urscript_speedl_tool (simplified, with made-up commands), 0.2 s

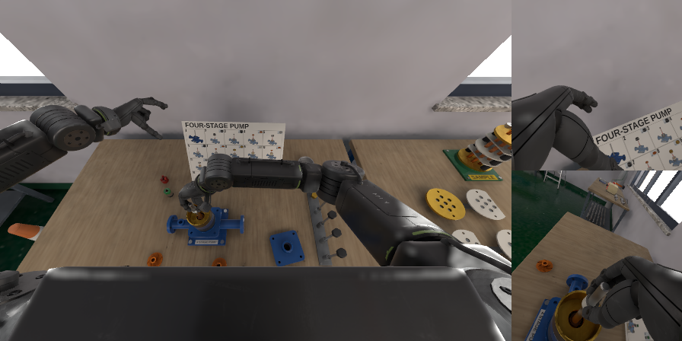R -194 518 190, -6 97 -24, -97 0 25, 13, tips 13 26 105, 20 51 105, 6 52 105, -9 36 47, -18 35 43. L -278 344 393, 50 81 29, 0 34 -94, 81, tips 13 10 103, 20 -88 104, 5 -89 105, -8 -34 55, -18 -33 50. Base. Head 0 57. Camera 1537, 0 84 54, 100 0 0

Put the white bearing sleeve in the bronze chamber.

right: speedl(in_tool([-0.043, -0.003, 0.136, 0.02, 0.05, 0.00]), a=5)
right: rq_move(254)
right: set_thumb([0.000, 0.000, 0.000])
right: set_index([0.000, 0.000, 0.000])
right: set_middle([0.000, 0.000, 0.000])
right: set_ring([0.000, 0.000, 0.000])
right: set_little([0.000, 0.000, 0.000])
left: speedl(in_tool([0.000, 0.000, 0.000, 0.00, 0.00, 0.00]), a=5)
left: rq_move(0)
left: set_thumb([0.000, 0.000, 0.000])
left: set_index([0.000, 0.000, 0.000])
left: set_middle([0.000, 0.000, 0.000])
left: set_ring([0.000, 0.000, 0.000])
left: set_little([0.000, 0.000, 0.000])
set_base([0.000, 0.000, 0.00])
set_head([0.00, 0.00])
